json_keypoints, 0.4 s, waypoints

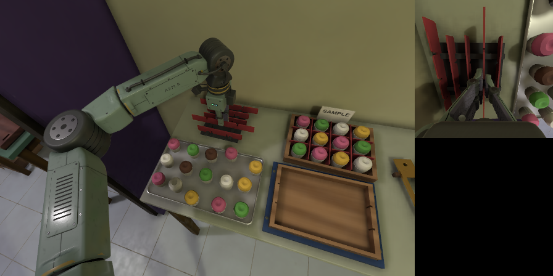R 790 -10 50, 0 0 -100, -100 4 0, 2. Base. Camera 381 -157 584, 50 27 -82, 31 -94 -12
{"arm": {"points": [790.3, -10.1, 170.5, 801.1, -10.2, 50.4, 779.1, -9.3, 50.5]}, "base": [0.0, 0.0, 0.000]}

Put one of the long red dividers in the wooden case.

{"arm": {"points": [763.7, -50.0, 222.8, 773.4, -50.0, 102.8, 753.1, -49.2, 102.9]}, "base": [-0.1, 0.1, 0.000]}
